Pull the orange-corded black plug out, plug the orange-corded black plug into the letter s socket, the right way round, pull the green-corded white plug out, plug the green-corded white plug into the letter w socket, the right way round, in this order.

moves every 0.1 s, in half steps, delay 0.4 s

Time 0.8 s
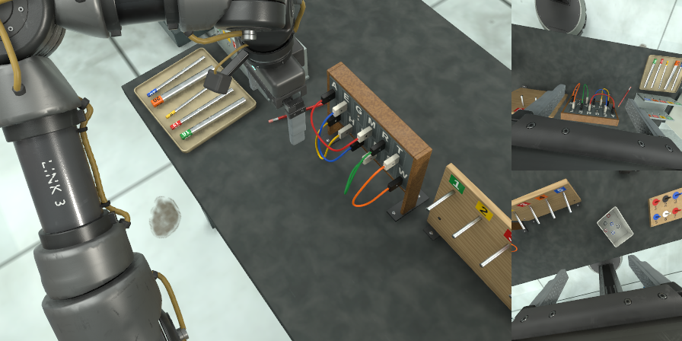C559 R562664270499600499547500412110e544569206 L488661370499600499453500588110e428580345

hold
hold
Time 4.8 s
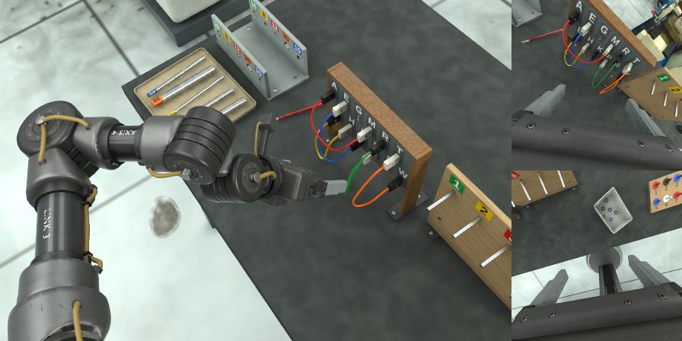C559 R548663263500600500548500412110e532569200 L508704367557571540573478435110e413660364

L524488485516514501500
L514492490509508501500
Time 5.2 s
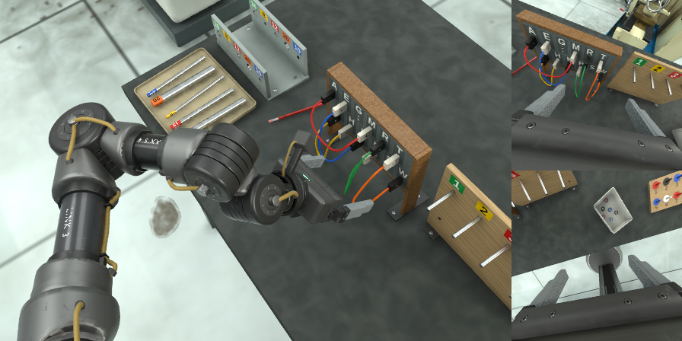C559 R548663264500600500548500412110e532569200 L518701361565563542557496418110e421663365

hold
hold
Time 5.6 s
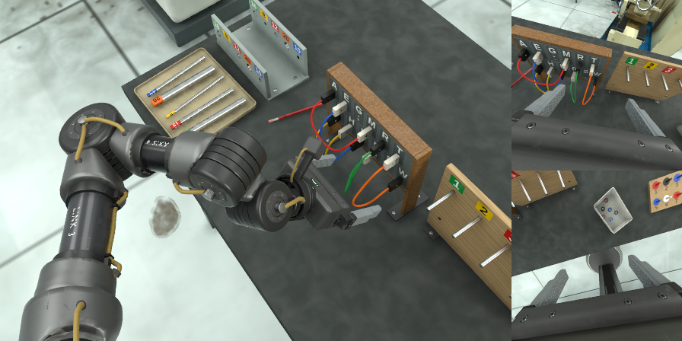C559 R548663264500600500548500412110e532569200 L520700360566562542553501415110e423663365

L532536517504500493460
L535538519504500493460
L530532516503500492460
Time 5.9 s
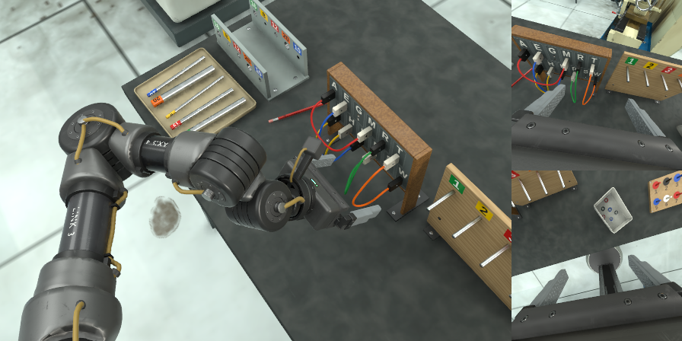C559 R548663263500600500548500412110e532569200 L520700360567561542553500415110e423664365

L524524511504500491460
L514512507504500493460
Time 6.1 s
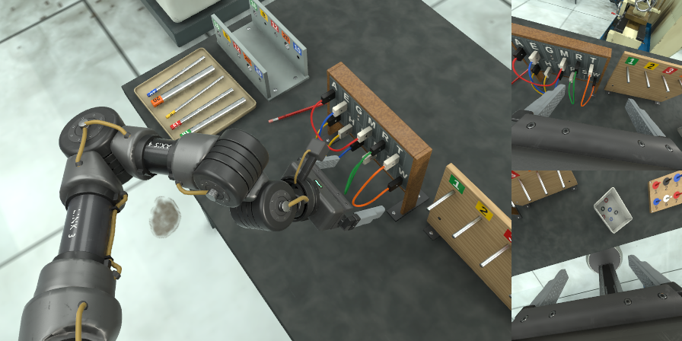C559 R548663263500600500548500412110e532569200 L523703361568560543553500415097e422668364

L505504503502500497460
L502500501500500500460
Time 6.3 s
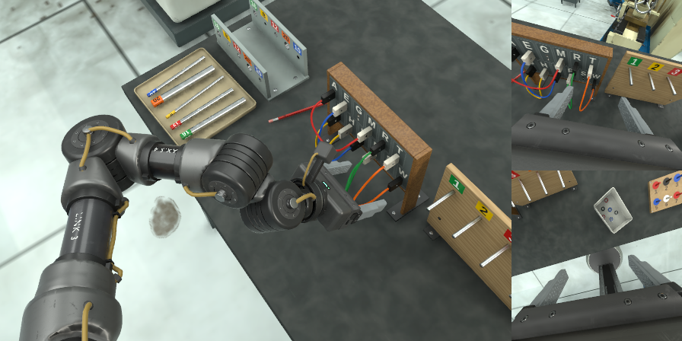C559 R548663264500600500548500412110e532569200 L527708363569558543553500415070e421672363

L500500500500500500467
hold
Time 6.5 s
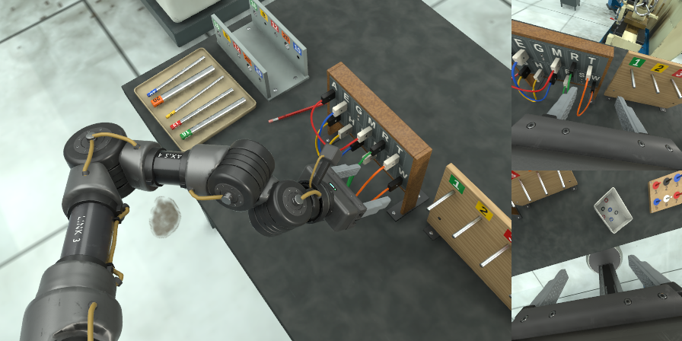C559 R548663264500600500548500412110e532569200 L529710364570556544553499415070e420673362

hold
hold
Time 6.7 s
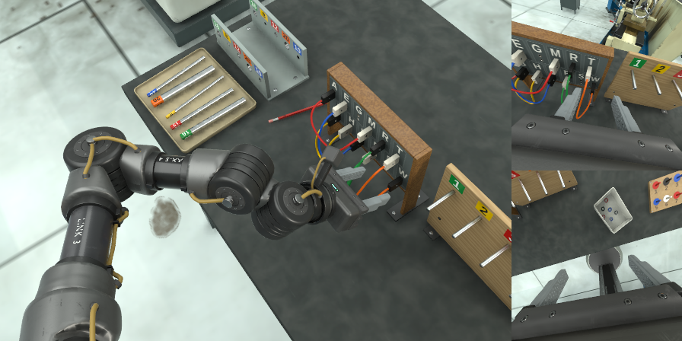C559 R548663263500600500548500412110e532569200 L529710365571555545553500415049e420674362

L509514504
L518530510
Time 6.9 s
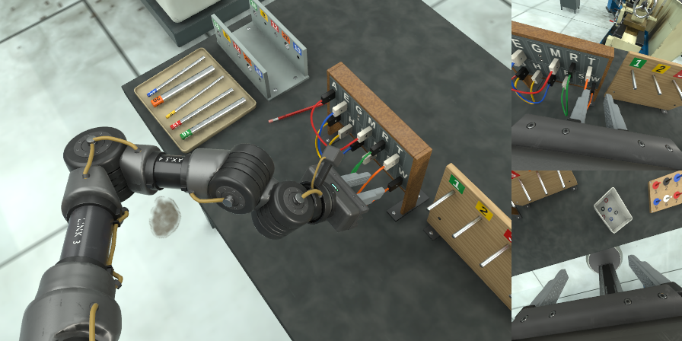C559 R548663264500600500548500412110e532569200 L529710365571555544553500415016e420674362

L524542514
L527544518
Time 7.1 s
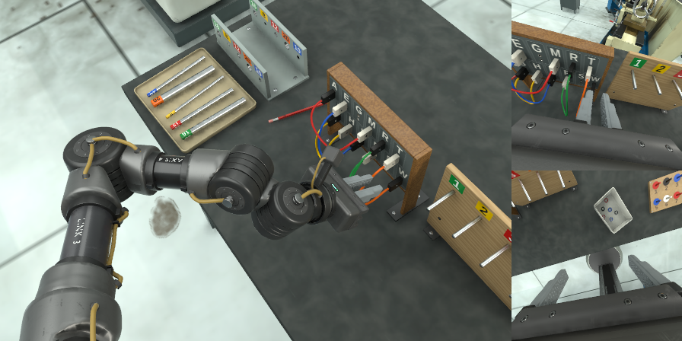C559 R548663264500600500548500412110e532569200 L529710365571555544553500415016e420674362

L524540518
L521536519
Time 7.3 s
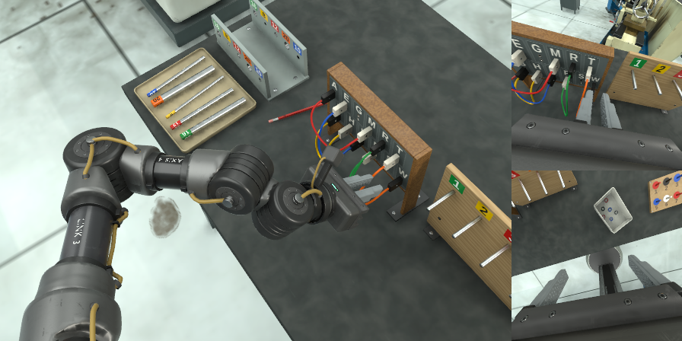C559 R548663263500600500548500412110e532569200 L531712365571555545553500415016e420677361

L521530519
L522528517
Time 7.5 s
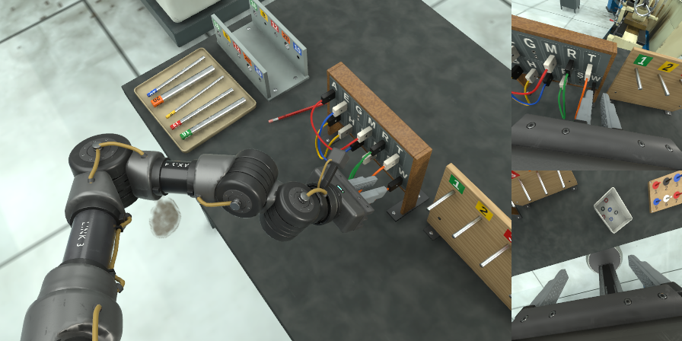C559 R548663263500600500548500412110e532569200 L533717367571555545553500415016e422680360

L520522516
L520518513
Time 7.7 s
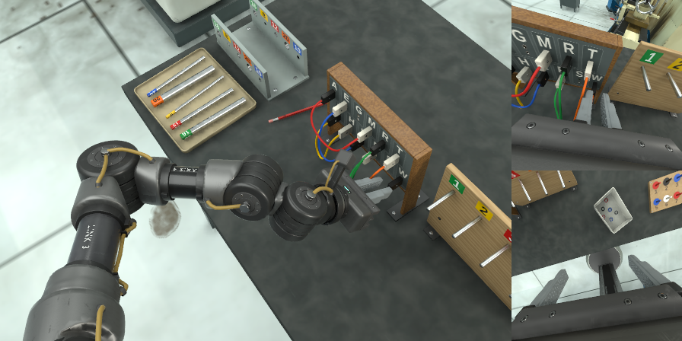C559 R548663264500600500548500412110e532569200 L536721369571555544553500415016e423683359

L517512511
L511506505
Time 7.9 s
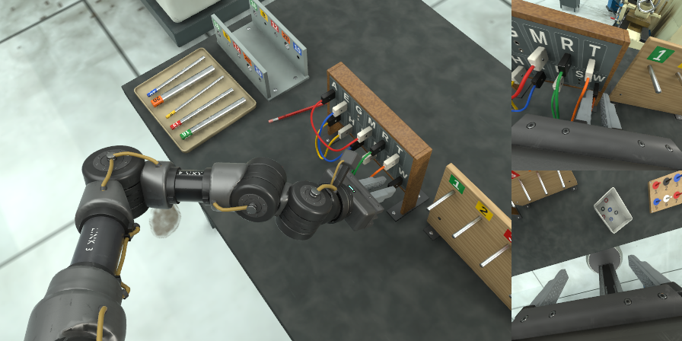C559 R548663263500600500548500412110e532569200 L538724371571555544553500415016e425685358

hold
hold
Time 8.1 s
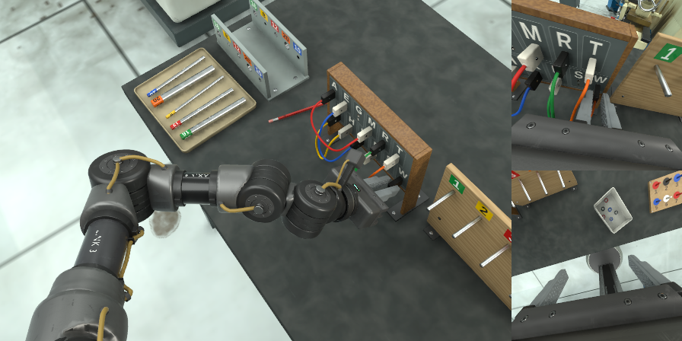C559 R548663264500600500548500412110e532569200 L540727373571555544553500415016e426686358

L500500500500500500484
hold
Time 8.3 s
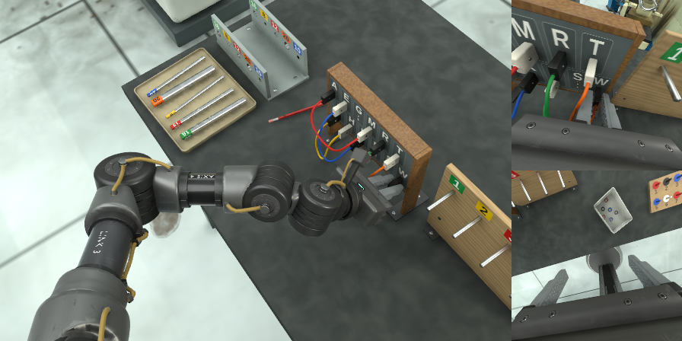C559 R548663264500600500548500412110e532569200 L542728374571555544553499415016e427687357

hold
hold
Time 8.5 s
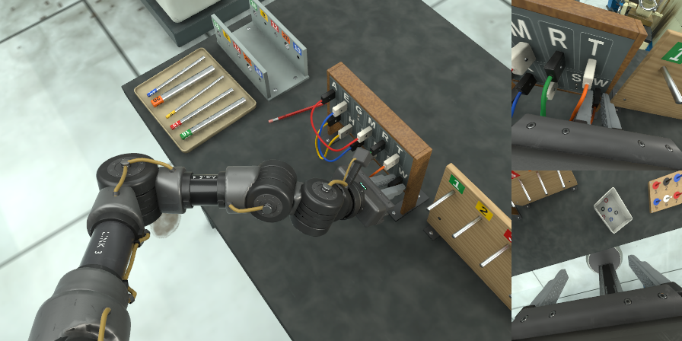C559 R548663263500600500548500412110e532569200 L542728374571555544553499415016e428687357

hold
hold
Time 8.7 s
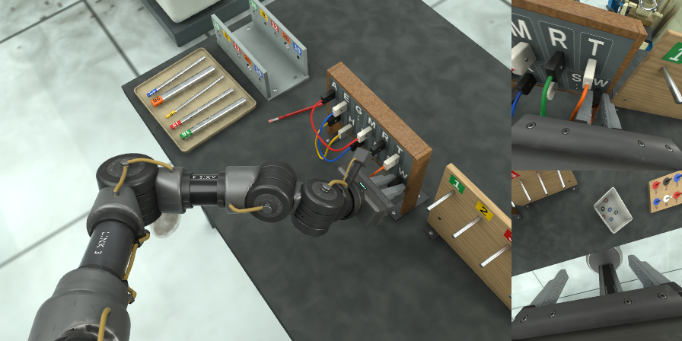C559 R548663263500600500548500412110e532569200 L542728374571555545553500415010e428687357

L490498493
L478498485
L469494479
L466486475
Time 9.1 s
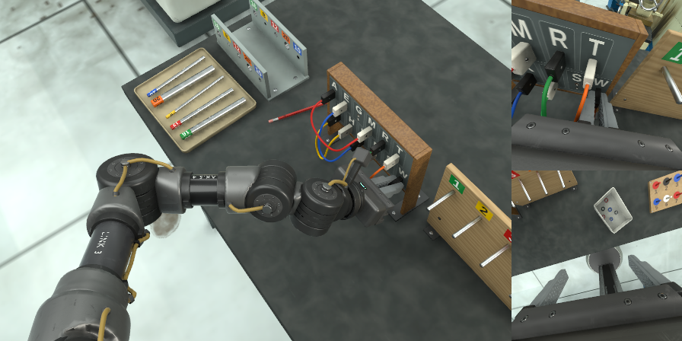C559 R548663264500600500548500412110e532569200 L542728374571555545553500415009e428687357

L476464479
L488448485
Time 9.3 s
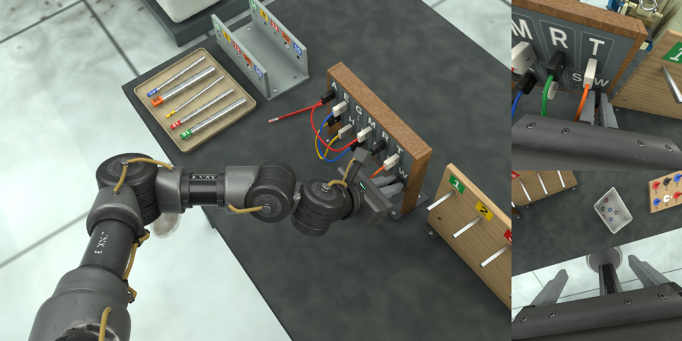C559 R549663264500600500548500412110e532569200 L542728374571554545553499415009e427687357

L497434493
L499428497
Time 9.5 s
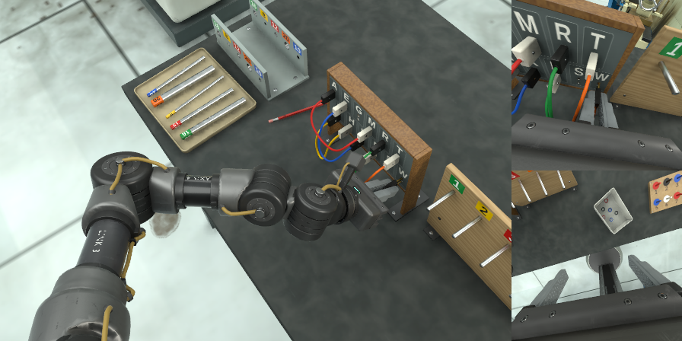C559 R548663264500600500548500412110e532569200 L538727371571554545553499415009e423685358

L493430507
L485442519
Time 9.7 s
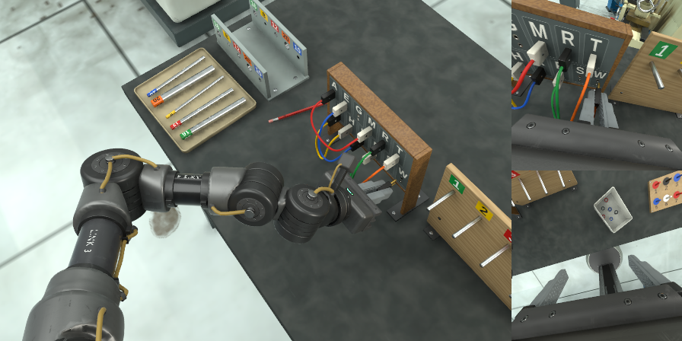C559 R548663263500600500548500412110e532569200 L536721369571554545553499415010e422683359

L480466533
L479492541
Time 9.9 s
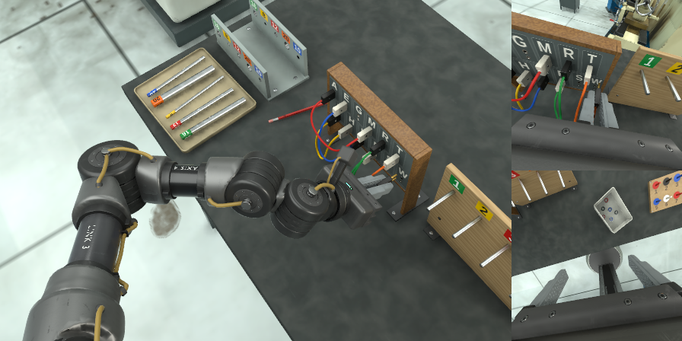C559 R548663264500600500548500412110e532569200 L536716369571554544553499415009e423681360

L486522539
L493542524
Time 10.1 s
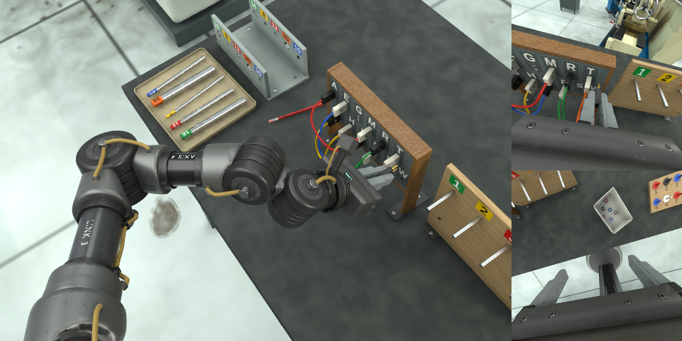C559 R548663264500600500548500412110e532569200 L535709370571554545553500415009e424677361

L498552511
L499556502
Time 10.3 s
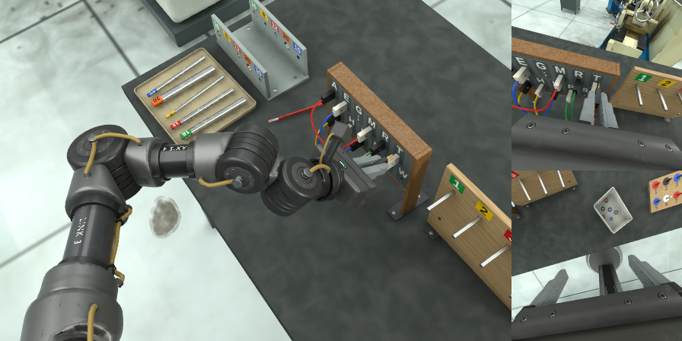C559 R548663263500600500548500412110e532569200 L532706375571555544553500415009e420673362

L498560499e494522491
L498562499
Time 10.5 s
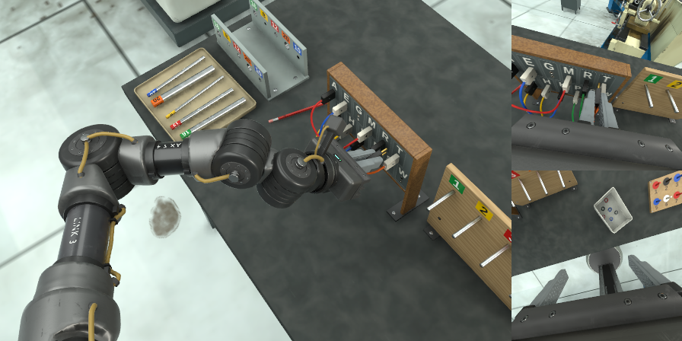C559 R548663264500600500548500412110e532569200 L531711378571555544553499415009e418674362

L502550501
L506536502
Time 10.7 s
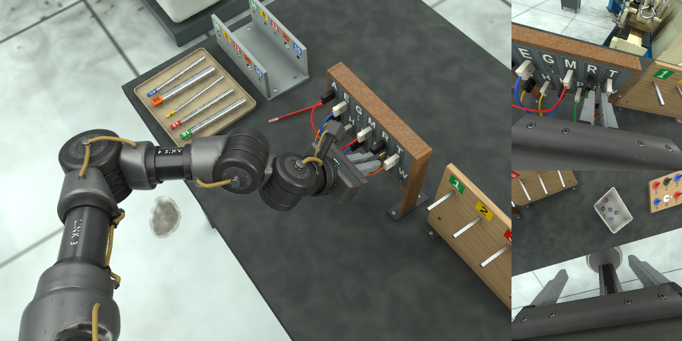C559 R548663264500600500548500412110e532569200 L531717379571555544553499415009e417676361

L509518504
L508506503
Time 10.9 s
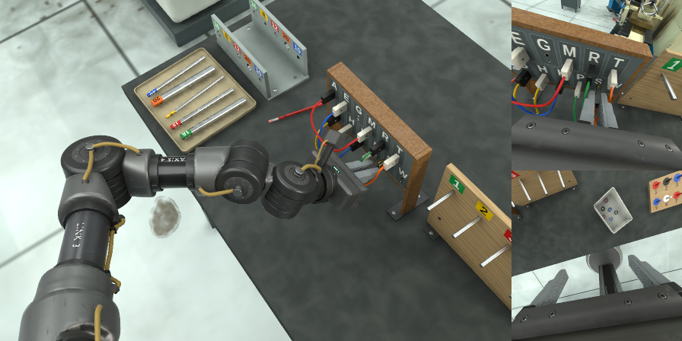C559 R548663263500600500548500412110e532569200 L531723379571555544553499415009e417678360

L505498503
L502498501
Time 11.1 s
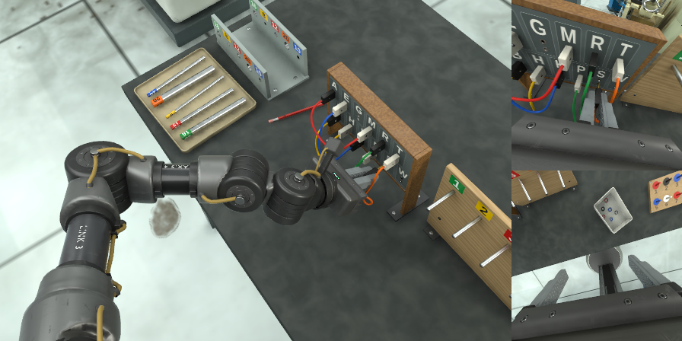C559 R548663264500600500548500412110e532569200 L532726379571555544553499415009e417680359

hold
hold
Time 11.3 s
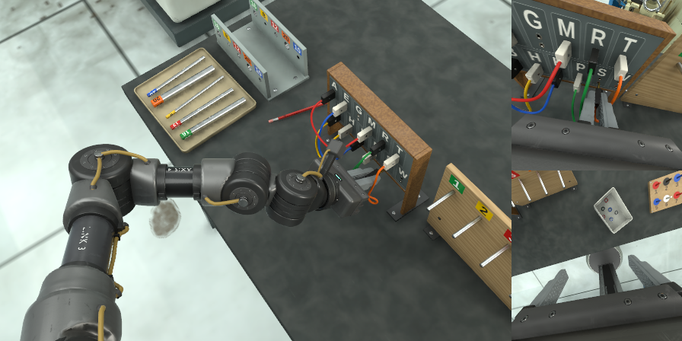C559 R548663264500600500548500412110e532569200 L533728379571555544553499415009e418682359

L503500499
L506500502
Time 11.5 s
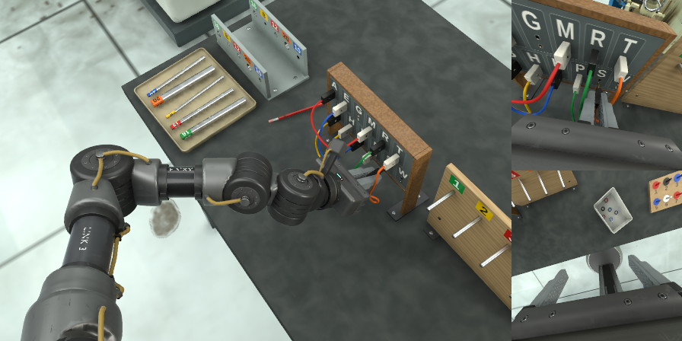C559 R548663263500600500548500412110e532569200 L533728380571555544553499415009e418682359

L510498507
L512498508
L515498510
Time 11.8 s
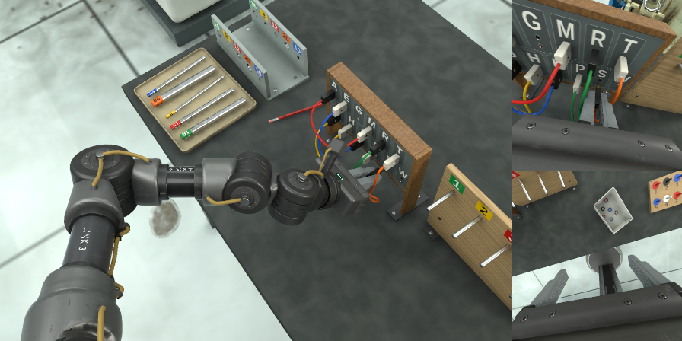C559 R548663264500600500548500412110e532569200 L533728380571555544553499415009e419682359

L518500510
L519500511
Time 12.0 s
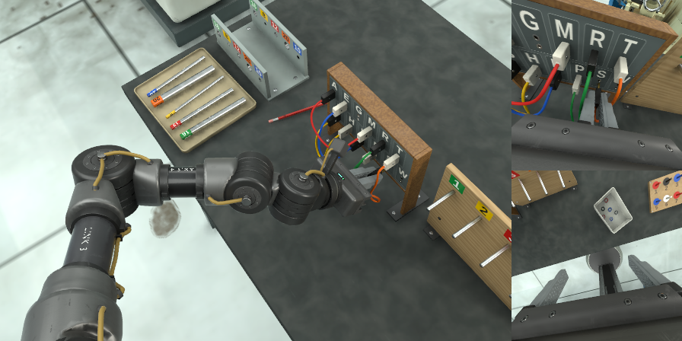C559 R548663263500600500548500412110e532569200 L534728380571555544553499415009e420682359

L521500512
L520500513
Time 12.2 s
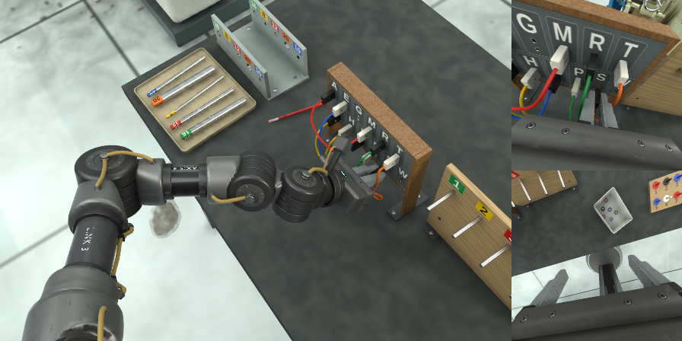C559 R548663263500600500548500412110e532569200 L535728381571555544553500415009e421683359

hold
L507500504
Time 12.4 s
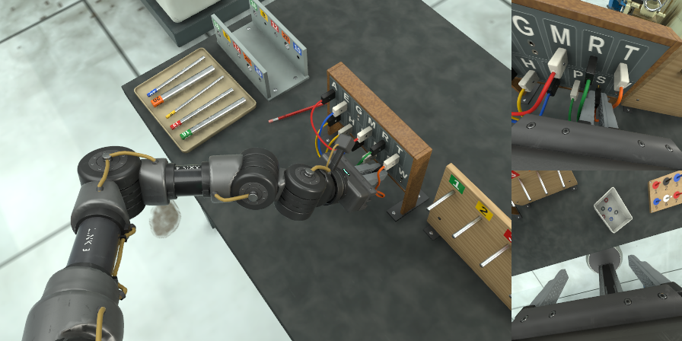C559 R548663263500600500548500412110e532569200 L536728382571555544553500415009e422683359

L502498501
L498498499
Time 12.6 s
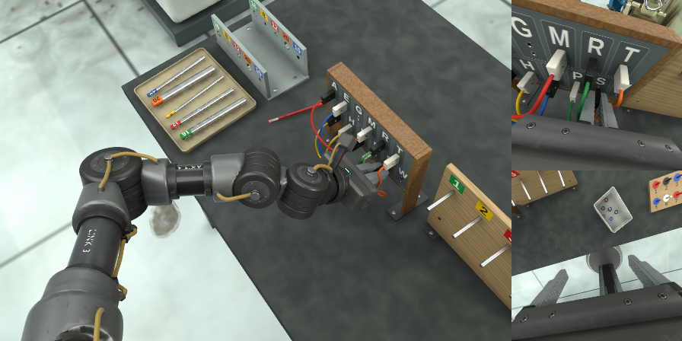C559 R547663263500600500548500412110e532569200 L537728382571555544553500415009e423684359

L495498497
L496498495
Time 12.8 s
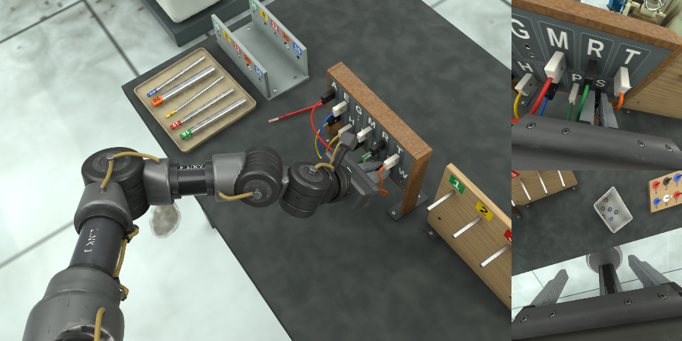C559 R548663263500600500548500412110e532569200 L537728382571555544553500415009e423684359

hold
L496498495500500500500
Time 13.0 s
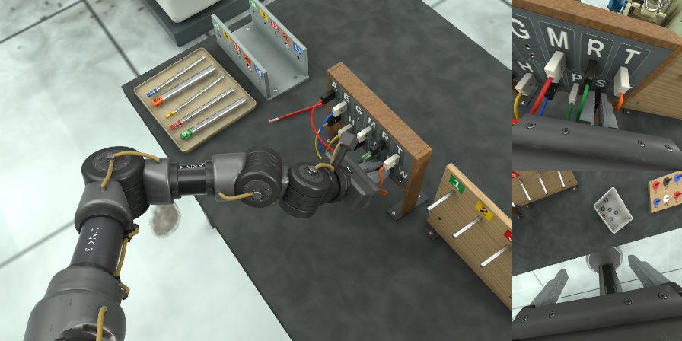C559 R548663264500600500548500412110e532569200 L537728382571555544553500415009e423684359

hold
L495498497500500500510
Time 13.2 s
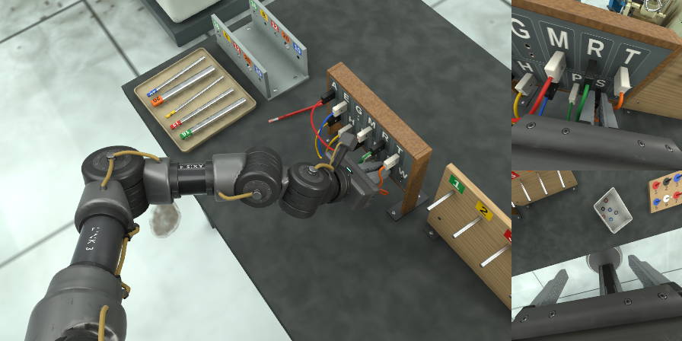C559 R548663264500600500548500412110e532569200 L537728382571555545554500416009e423683359

L495498497500500500507
hold
L498498496
L499500497
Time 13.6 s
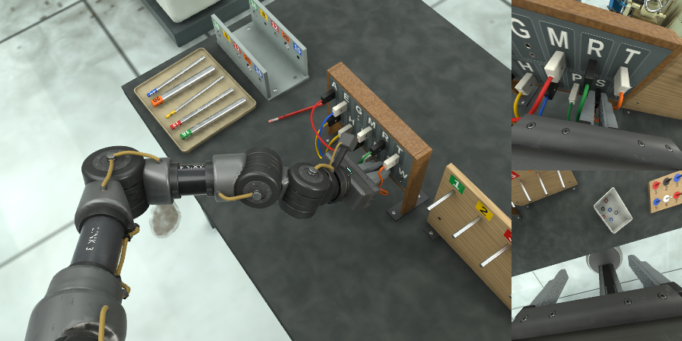C559 R548663264500600500548500412110e532569200 L537728382571555545554500416009e423684359

L491496492
L477490484
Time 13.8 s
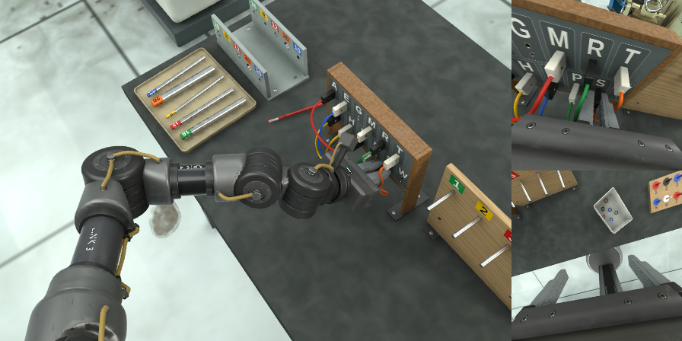C559 R548663264500600500548500412110e532569200 L537728382571555545554500416018e422683359

L467478478
L462466477
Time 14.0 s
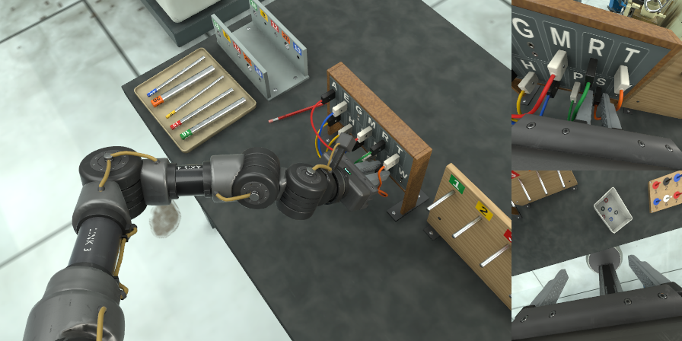C559 R548663263500600500548500412110e532569200 L536728382571555545554500416016e422683359

L467448478
L469436482
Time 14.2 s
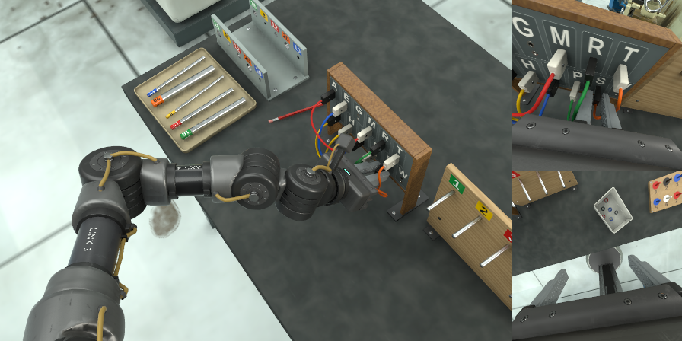C559 R548663264500600500548500412110e532569200 L536728381571555545554500416016e421683359

L467434495
L461442508
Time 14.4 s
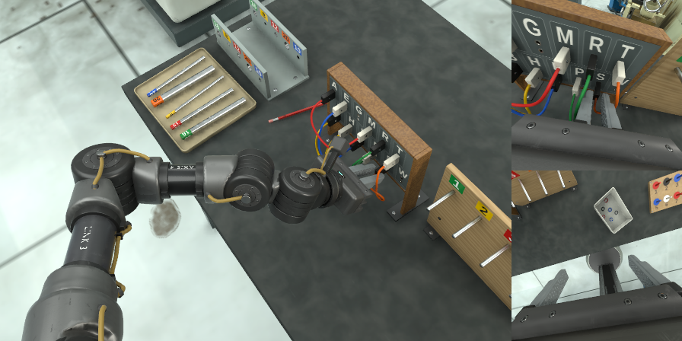C559 R548663264500600500548500412110e532569200 L532726379571555545554500416016e418681359

L462464520
L468490526
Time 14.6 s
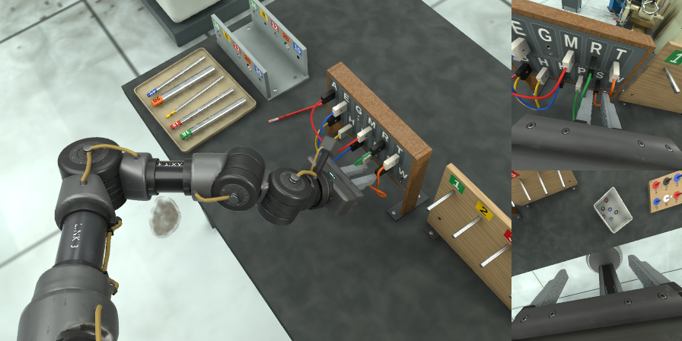C559 R548663263500600500548500412110e532569200 L529721377571555545554499416016e415677360

L477504523
L488504514
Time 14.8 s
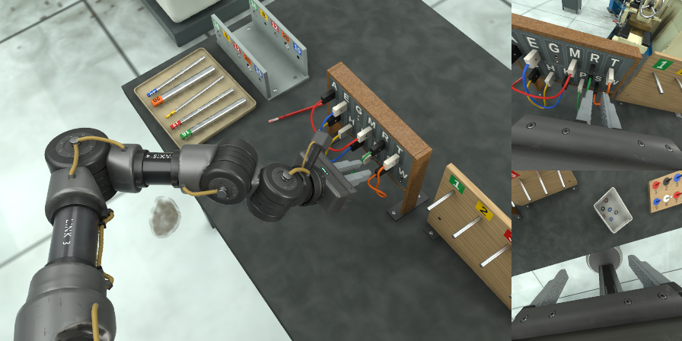C559 R548663263500600500548500412110e532569200 L525714376571555545554500416016e412671361

L495502504
L499500502
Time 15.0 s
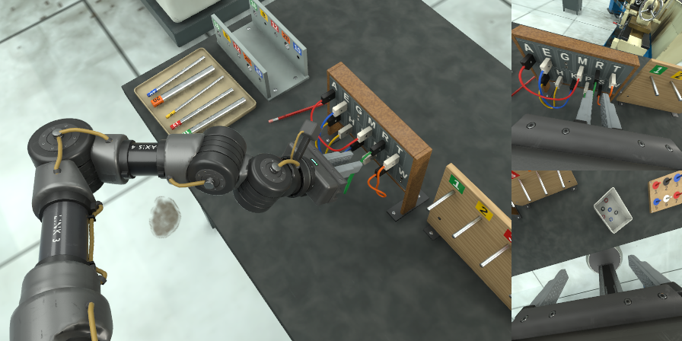C559 R548663263500600500548500412110e532569200 L520709378571555545554500416016e406664361

hold
hold
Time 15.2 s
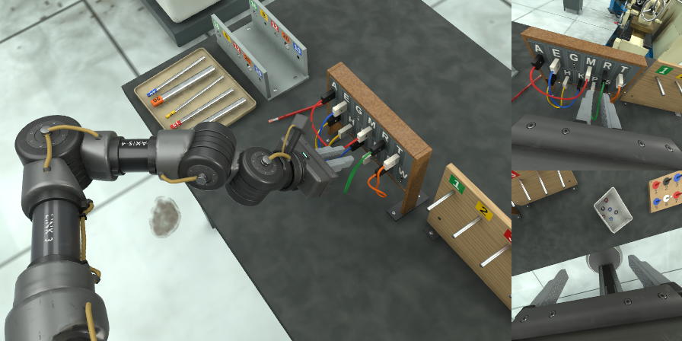C559 R548663264500600500548500412110e532569200 L518710381571555545554499416016e405663361

L508514506500500500491
L517528511
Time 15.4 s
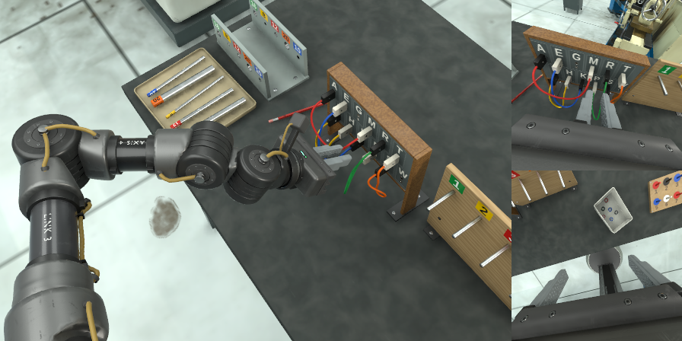C559 R548663264500600500548500412110e532569200 L518710381571555545554500416016e405663361

L523540516
L525540517500500500512
